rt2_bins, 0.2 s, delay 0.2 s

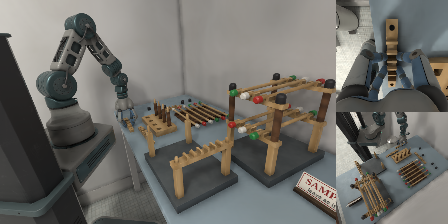R 451 -24 18, 0 0 -100, -21 -98 0, 35, tips 0 -26 157, 28 0 158, 0 28 158, -26 0 157. Base. Camera -411 -436 431, 91 17 -37, 15 -98 -10

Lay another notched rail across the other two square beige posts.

0 126 122 151 128 128 123 227 128 127 128 128 128 128 128 128 128 128 128 128 128 128 128
